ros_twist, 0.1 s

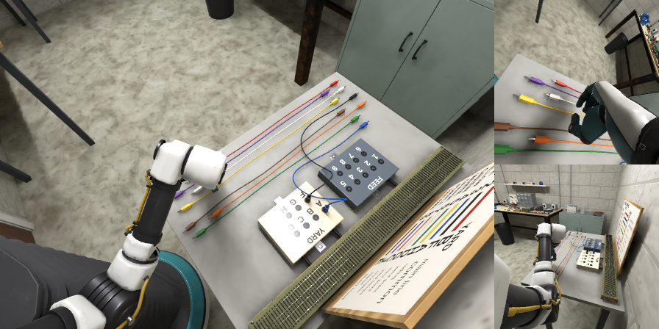R 494 -224 55, -6 -16 -98, 65 74 -16, 5, tips 17 32 107, 18 62 108, 7 43 74, -10 40 66, -21 39 59. Base. Camera 292 -471 694, 40 25 -88, 45 -89 -5

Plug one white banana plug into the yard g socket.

twist: {linear: {x: -0.022, y: 0.069, z: -0.045}, angular: {x: 0.75, y: 0.63, z: 0.41}}
gripper: {position: 0.005}
thumb: {thumb_x: 0.000, thumb_y: 0.000, thumb_z: 0.000}
index: {index_x: 0.000, index_y: 0.000, index_z: 0.000}
middle: {middle_x: 0.000, middle_y: 0.000, middle_z: 0.000}
ring: {ring_x: 0.000, ring_y: 0.000, ring_z: 0.000}
little: {little_x: 0.000, little_y: 0.000, little_z: 0.000}
cmd_vel: {linear: {x: 0.000, y: 0.000}, angular: {z: 0.00}}
